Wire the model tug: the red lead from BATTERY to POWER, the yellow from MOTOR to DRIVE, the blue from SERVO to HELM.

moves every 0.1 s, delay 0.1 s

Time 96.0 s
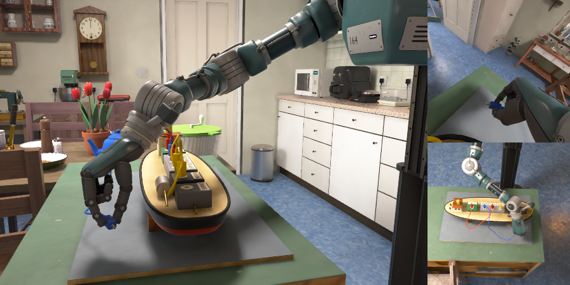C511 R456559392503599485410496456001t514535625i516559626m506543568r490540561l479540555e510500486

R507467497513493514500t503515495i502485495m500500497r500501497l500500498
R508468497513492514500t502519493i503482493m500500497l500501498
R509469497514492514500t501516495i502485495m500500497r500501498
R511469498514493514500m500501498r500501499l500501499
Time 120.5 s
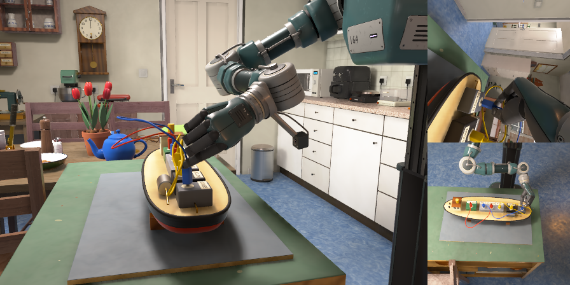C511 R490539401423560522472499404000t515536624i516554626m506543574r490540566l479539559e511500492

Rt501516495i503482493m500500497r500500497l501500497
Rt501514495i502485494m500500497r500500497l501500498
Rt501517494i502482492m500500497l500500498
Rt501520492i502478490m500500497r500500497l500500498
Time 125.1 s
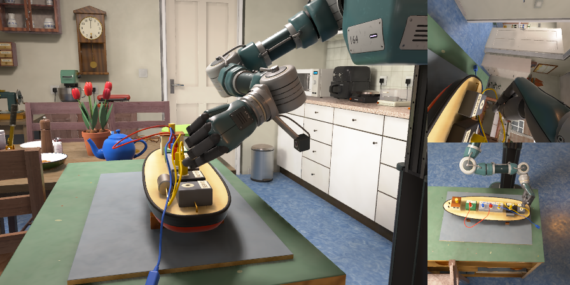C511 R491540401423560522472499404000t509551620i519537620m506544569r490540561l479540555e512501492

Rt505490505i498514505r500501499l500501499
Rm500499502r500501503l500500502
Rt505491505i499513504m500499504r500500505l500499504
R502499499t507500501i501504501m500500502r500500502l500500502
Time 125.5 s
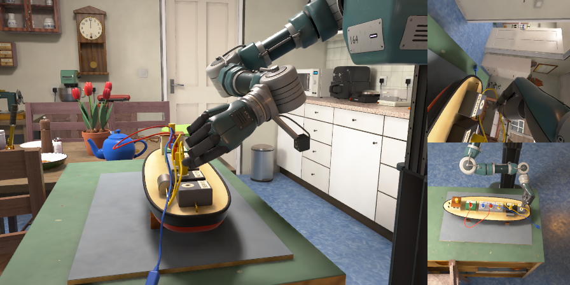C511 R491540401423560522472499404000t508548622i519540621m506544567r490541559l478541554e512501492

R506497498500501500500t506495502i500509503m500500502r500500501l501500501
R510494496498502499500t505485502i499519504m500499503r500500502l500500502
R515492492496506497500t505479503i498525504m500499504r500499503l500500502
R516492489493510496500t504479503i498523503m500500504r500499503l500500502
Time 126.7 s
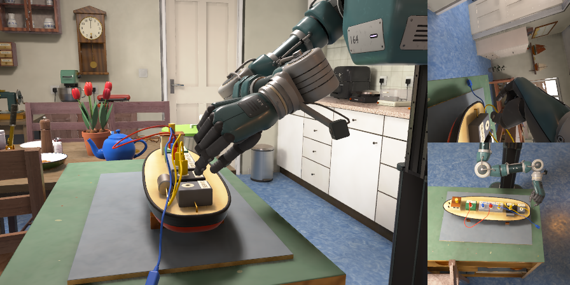C511 R499538387446579529435483426014t514527625i516568625m506543574r490540566l479539559e521513471

R495507481489515493500i499499500e509503478
R493507482488516493500e501494479
R491507482488516494500e495486480
R490508484489515494500e494484482
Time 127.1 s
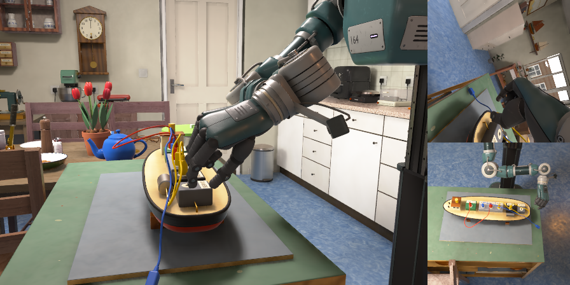C511 R498541379461588526419480445013t515527625i515567625m506543574r490540566l479539559e524514461

R490509485489515493500e497488484
R490510486489515493500e499490485
R489511488488516493500e498489486
R487512490488516493500e497489488
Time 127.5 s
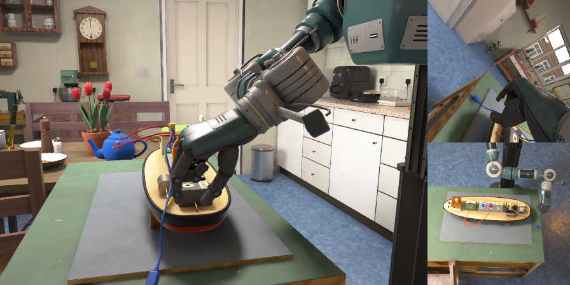C511 R494546372474595519407481467013t515527625i515567625m506543574r490540566l479539559e523509454

R487514492489516493500e498492490
R487515494489515494500e499493492
R488515495489515494500e499494494
R489516497489515493500e499495495
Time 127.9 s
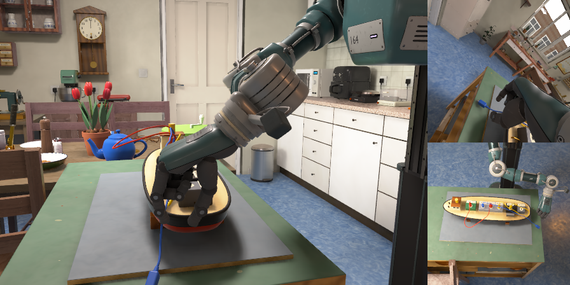C511 R489551368487599508401487491013t515527625i515567625m506543574r490540566l479539559e522505450

R489519500489515493500e501500497
R488520501490514494500e502500499
R488523503492511496500e501500498
R489523502495507498500e502500498
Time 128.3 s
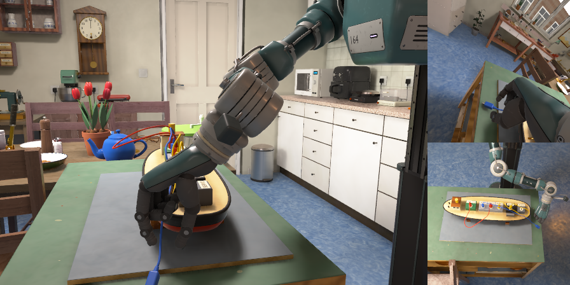C511 R484559367496600495401497514013t515527625i515567625m506543574r490540566l479539559e523504448

R492518502498503499500
R496512501
R499505501
hold
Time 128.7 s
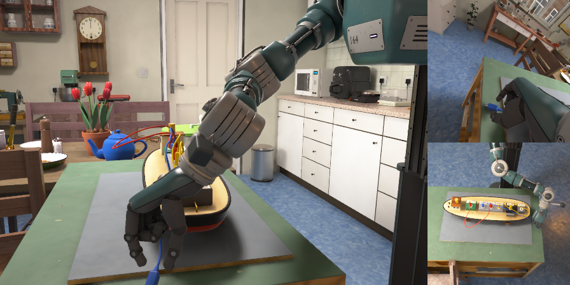C511 R480566367498600491402500520013t515527625i515567625m506543574r490540566l479539559e524505447

hold
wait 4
R500500502
hold
R500499502
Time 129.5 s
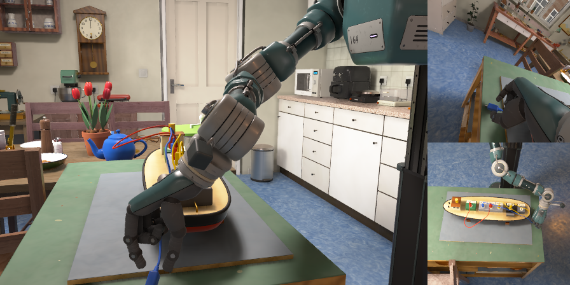C511 R480567367498600491402500520013t515527625i515567625m506543574r490540566l479539559e524505448

hold
hold
hold
R501504502499499500500
R500508504
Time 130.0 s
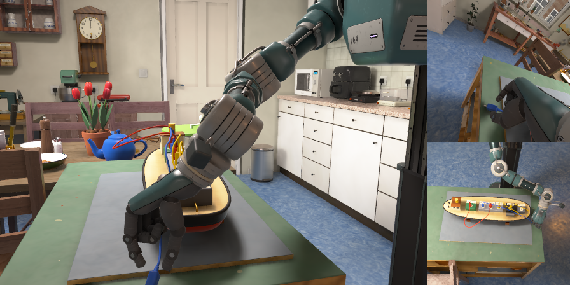C511 R480567368498600491402500520013t515527625i515567625m506543574r490540566l479539559e524505448

R500512506499499500500
R499512504
R500512503
R501509501
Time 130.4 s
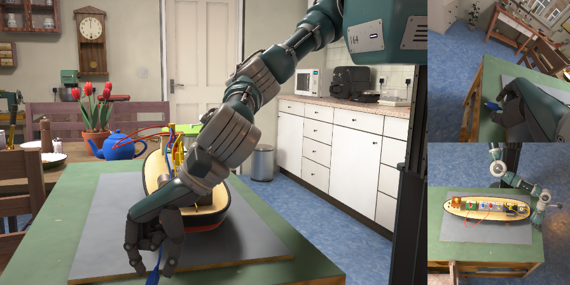C511 R479571369498599490402500519013t515527625i515567625m506543574r490540566l479539559e524507450

R501505500
hold
hold
hold
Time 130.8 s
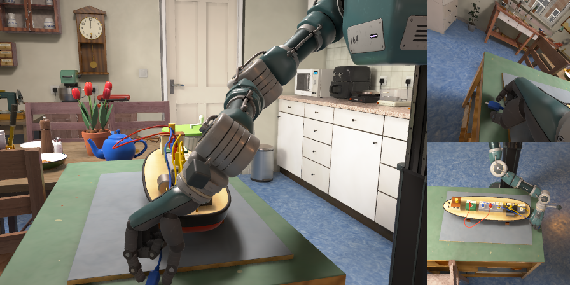C511 R479574369498599490402500519013t515527625i515567625m506543574r490540566l479539559e525508449

Rt500506500i500496500
hold
Rt500506500i500495500
Rt500506500i500495500
Rt500506500i500495500
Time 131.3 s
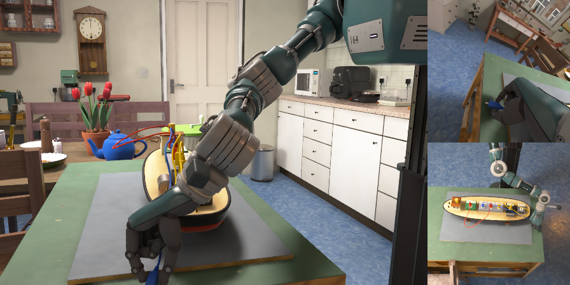C511 R479574369498599490402500519005t515533625i515562625m506543574r490540566l479539559e525508449

Rt500502500i500498500
Rt501513496i502488496m500500499r500500499l500500499
Rt503524491i504477491m500500497r500500497l500500497
Rt504531486i506470486
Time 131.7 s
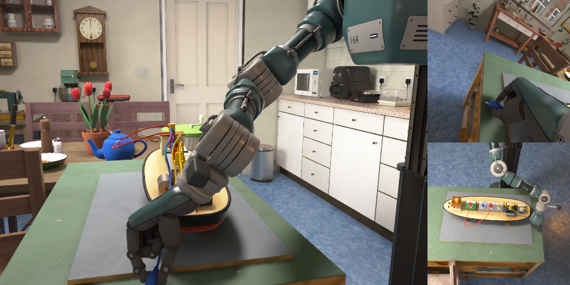C511 R479574369498599490402500519001t515535625i515560626m506543573r490540566l479539559e525508449

Rm500500497r500500497
Rm500500497r500500497l501501498
Rm500500497l501501498
Rm500500497r500500497l500501498
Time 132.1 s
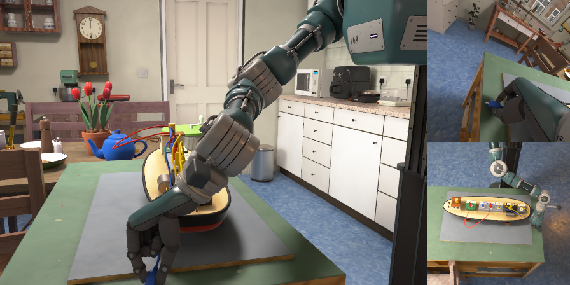C511 R479574369498599490402500519000t515536625i516560625m506544570r490540562l479540555e525508449

hold
Rm500500497r500500497l500500498
hold
R501496501m500500497r500501498l500501498
R501491501
R501483501500499501500
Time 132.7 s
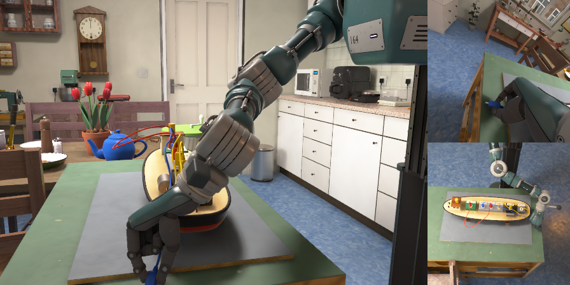C511 R479573369498599490402500519001t515536625i516560625m506544565r491541558l479541552e525508449

R502475500501496503500m500501498r499501499l500500499
R503471500504492505500e488489508
R504474500506488506500e487487508
R504479501507485507500r500501499
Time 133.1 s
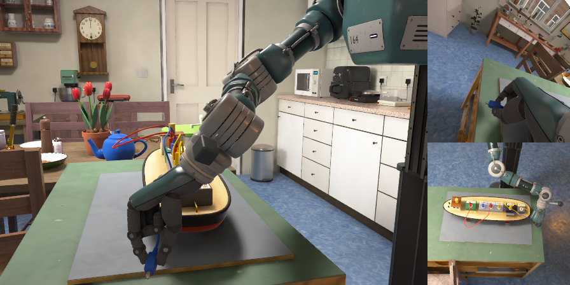C511 R479565369495600491401496513001t515536625i516560625m506545563r490542557l478541551e522505452

R504481501507484508500
R504482501508483509500
R505483502508483509500e493496510
R505483502508483509500e495499512
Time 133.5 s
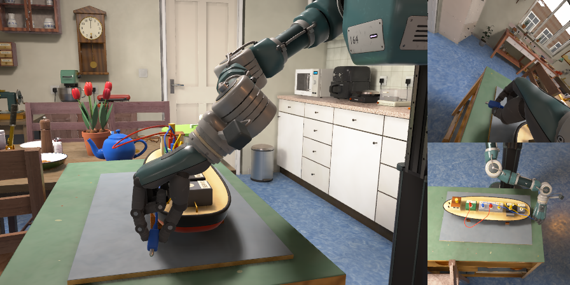C511 R480557370485599500402485491001t515536625i516560625m506545563r490542556l478541551e517501456

R505484503507484509500e495499513
R506484503507484509500e496501513
R506484504508483508500e495499514
R507484504508483508500e496500515
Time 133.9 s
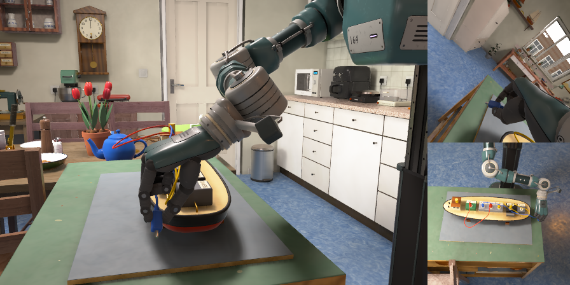C511 R481550371472596505409476466001t515536625i516560625m506545563r490543556l478541551e515501461

R507484505507484509500e496500516
R508485506507484509500e495498516
R508486507508483509500
R508486507508483509500
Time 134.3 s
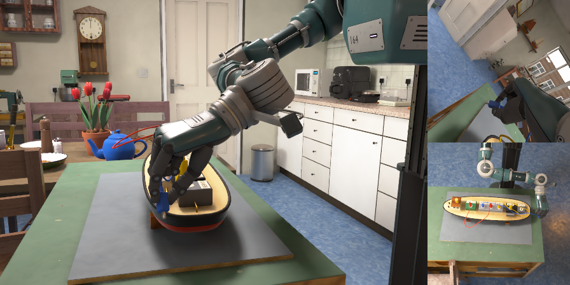C511 R484544373460591507423471443001t515536625i516560625m506545563r490543556l478541551e513501467

R509487508507484508500
R509487509507484508500
R509488510508483508500
R509489510508483509500e490482518
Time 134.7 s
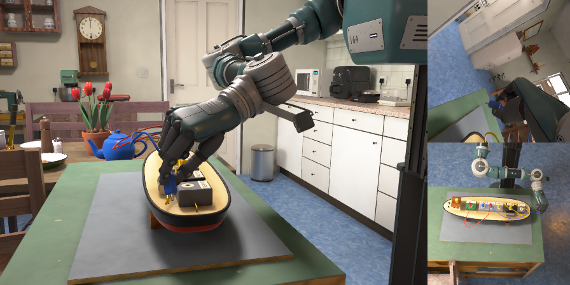C511 R486538377448585506442470424001t515536625i516560625m506545563r490543556l478541551e509495474

R510490511508484509500e490480518
R511492512507484509500e492482519
R511492512507483508500e493482520
R510494514508483508500e494482521
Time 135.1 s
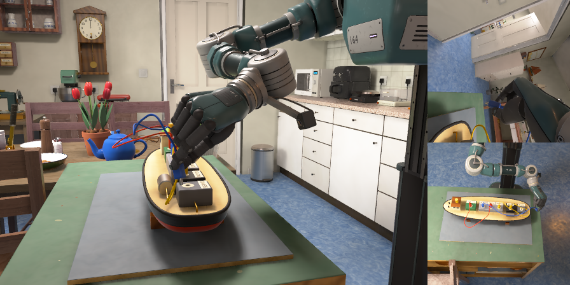C511 R489534381436577501465473410001t515536625i516560625m506545563r490543556l478541551e505488481

R510496515508484508500e495482520
R510499515508484508500e496482520
R510500515508484509500e497483520
R510502515507483509500e498483521
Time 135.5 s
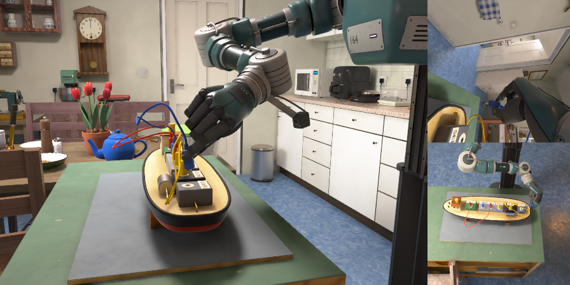C511 R492532387429570493490481402001t515536625i516560625m506545563r490543556l478541551e503481490

R509504515507483508500e499484521
R507507517507484508500
R504510520507486507500
R500513522506489505500
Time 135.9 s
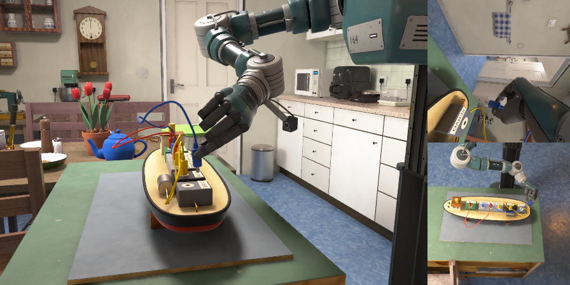C511 R495533393423562483515491402001t515536625i516560625m506545563r490543556l478541551e502475498

R493513521503494503500
R490512517
R491508510
R494504503501500500500
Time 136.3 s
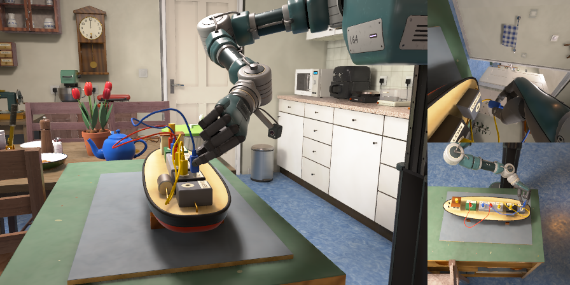C511 R493538402422559478525497403001t515536625i516560625m506545563r490543556l478541551e504474507

R498501500
R500500499
R500500500
hold
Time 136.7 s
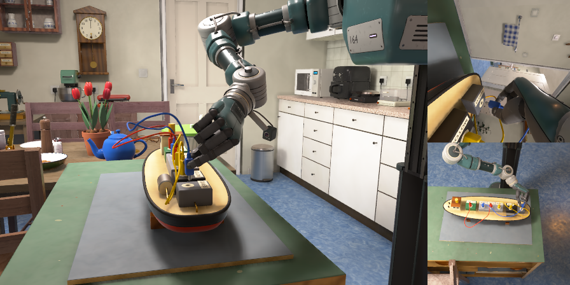C511 R491539403422559478526497403001t515536625i516560625m506545563r490543556l478541551e505474508

hold
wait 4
R501499498
hold
hold
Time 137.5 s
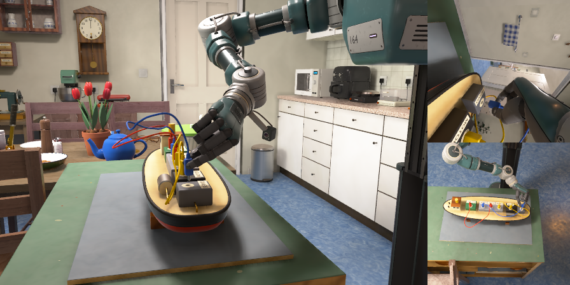C511 R491539403422559478525497403001t515536625i516560625m506545563r490543556l478541551e505474509

R501500499
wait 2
R501503500500500501500
R500505501500500502500e501504500
R500506501e501504500
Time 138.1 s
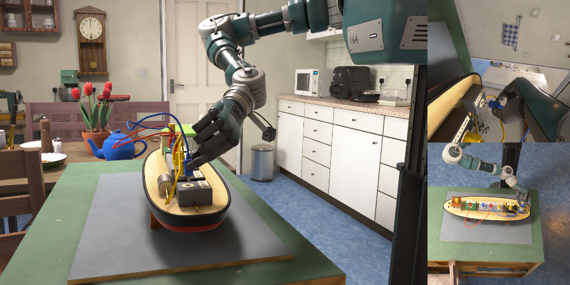C511 R491540403422558478525497403001t515536625i516560625m506545563r490543556l478541551e505475508

R501505500e500501499
R502505499e501504500
R502504499e501504500
hold
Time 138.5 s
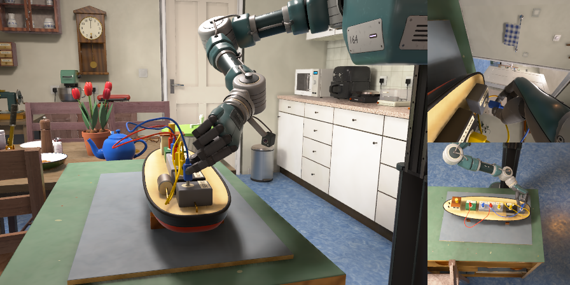C511 R490542403421558478525498403001t514536625i516560625m506545563r490543556l478541551e505476508

hold
hold
hold
hold
R500503500499500500500t505533484i506468484
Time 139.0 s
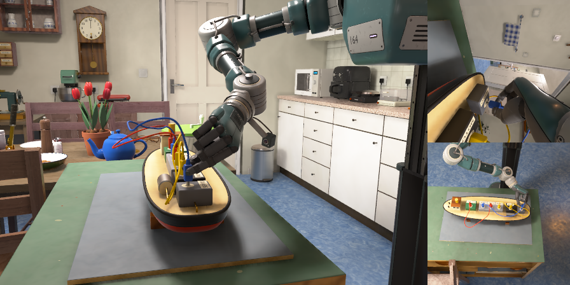C511 R490542403421558478525498403001t514537625i516560625m506545563r490543556l478541551e505476508

R500505501t505534483i507467483
R500506502499500500500r500501500
R500506501
R500506501
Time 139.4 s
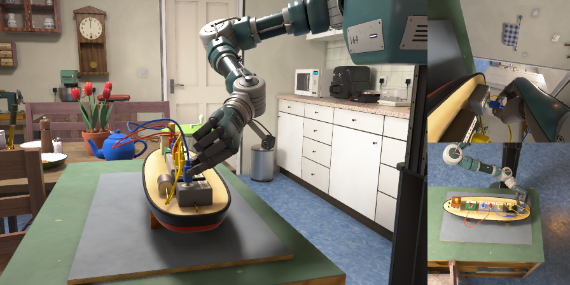C511 R490543403421557477526496403001t514537624i515560626m506545563r490543556l478541551e506478509

hold
R500502500
R500500500
R500500499
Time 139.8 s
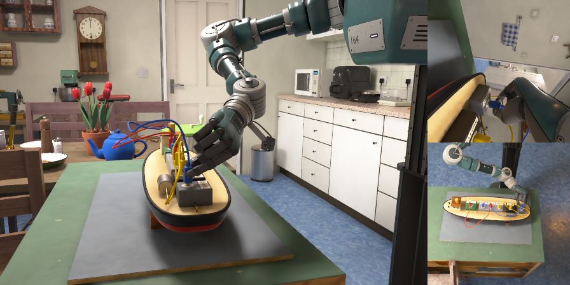C511 R490543403421557476526496403000t513537624i515560626m506545563r490543556l478541551e506479510

R500500500
hold
hold
hold
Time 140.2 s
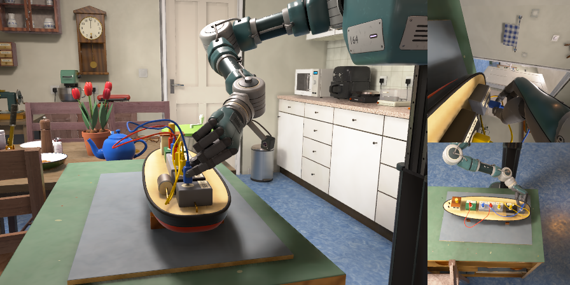C511 R490543403421557477526496403000t514537624i515560626m506545563r490543556l478541551e506478510

R500503500499500500500t507536481i508463480
R500506501498500499500t507537480i508462479
R500509502
R500511502
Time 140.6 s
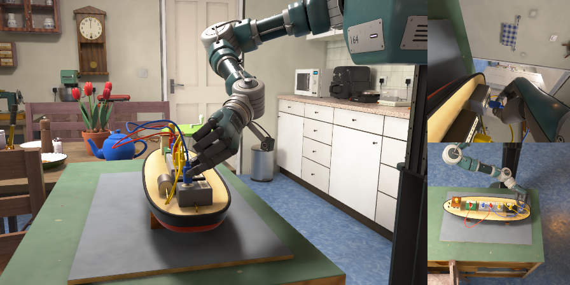C511 R490543403422557475526494404000t513538624i515561626m506545563r490543556l478541551e507480511

R500513501
R500511501
R500511502
R500509501
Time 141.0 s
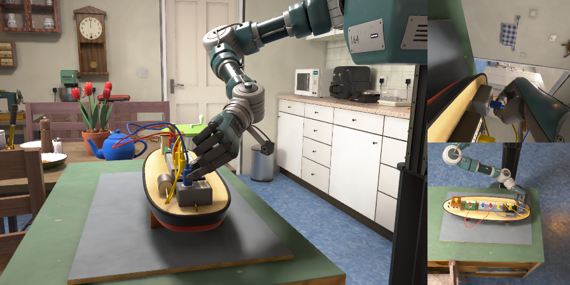C511 R490545404421556475526493404000t511539624i515561626m506545563r490543556l478541551e508482511

R500503499t509536480
R500497498501500499500
R501495497
R501495497
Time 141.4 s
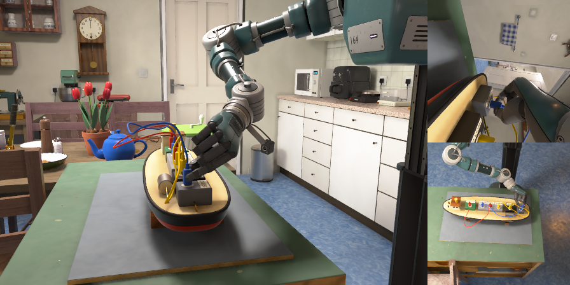C511 R490545404422558476525493404000t512538624i516561626m506545563r490543556l478541551e507482511

hold
hold
hold
hold
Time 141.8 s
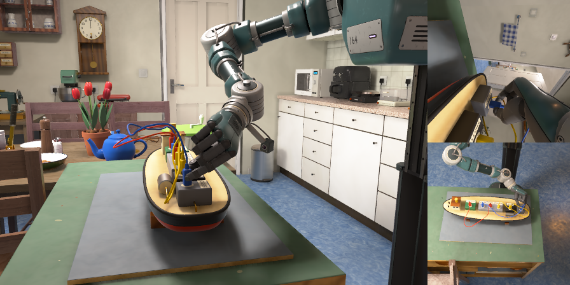C511 R490544404422558476525494404000t512538624i516561626m506545563r490543556l478541551e507481511

hold
R502499499e499497500
R501501500t505529487i505469486
R501502500t501510497i501489497
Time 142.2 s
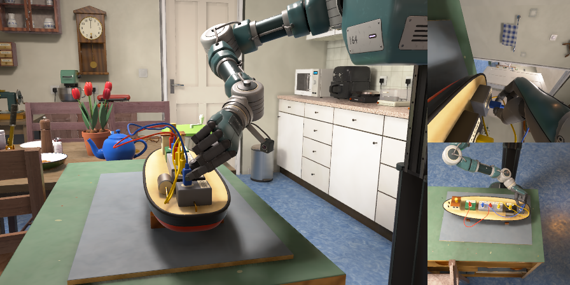C511 R490544404422557475526494404000t512538624i516561626m506545563r490543556l478541551e507481511

Rt500499500i500501500
R501502499t501499500i500501500
Rt501498500i500501500
Rt501498500i500501500
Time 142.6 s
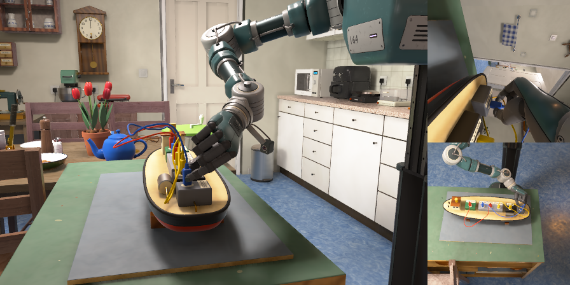C511 R490545404422557475526494404003t511536624i516563626m506545563r490543556l478541551e507481511

Rt502493500i500505499m500500502r500499501l500499501
Rt502491500i499506499r500500503l501498503
Rt502493500i499504499m500499507r500498506l501498505
Ri499500500m500500506r500499503
